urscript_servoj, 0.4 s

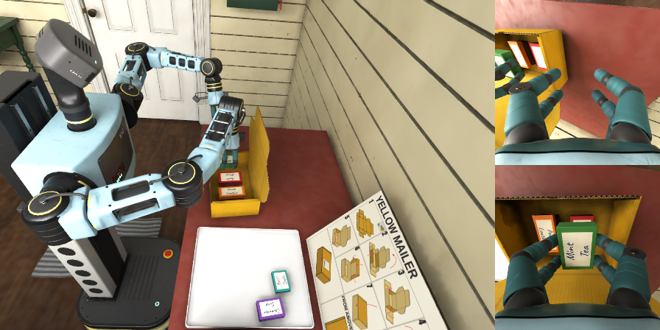R joints 93 -15 -82 60 89 -98 -22, 426 150 904, -1 -1 -100, -14 99 -1, 43, tips 18 -30 130, 19 29 131, -19 30 130, -19 -30 130. L joints 61 102 -54 121 115 -75 -63, 385 345 920, 19 -37 -91, -8 92 -39, 46, tips 18 31 131, 19 -31 131, -19 -31 131, -19 31 131. Torso joints 582. Base. Camera 442 -581 1594, 5 72 -69, 100 0 8
servoj([1.6155, -0.2698, -1.4280, 1.0540, 1.5518, -1.7173, -0.3815]) # right
rq_move(156) # right
set_thumb([0.018, -0.030, 0.130]) # right
set_index([0.019, 0.029, 0.131]) # right
set_middle([-0.019, 0.030, 0.130]) # right
set_ring([-0.019, -0.030, 0.130]) # right
servoj([1.0637, 1.7776, -0.9465, 2.1151, 2.0133, -1.3077, -1.1074]) # left
rq_move(150) # left
set_thumb([0.018, 0.031, 0.131]) # left
set_index([0.019, -0.031, 0.131]) # left
set_middle([-0.019, -0.031, 0.131]) # left
set_ring([-0.019, 0.031, 0.131]) # left
set_torso([0.582])
set_base([0.000, 0.000, 0.0000])

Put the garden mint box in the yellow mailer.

servoj([1.6217, -0.2948, -1.4300, 1.0317, 1.5459, -1.7004, -0.3838]) # right
rq_move(189) # right
set_thumb([0.018, -0.017, 0.127]) # right
set_index([0.019, 0.006, 0.124]) # right
set_middle([-0.019, 0.007, 0.124]) # right
set_ring([-0.019, -0.006, 0.124]) # right
servoj([1.0657, 1.7783, -0.9451, 2.1143, 2.0165, -1.3090, -1.1084]) # left
set_torso([0.581])
set_base([0.000, 0.000, -0.0002])
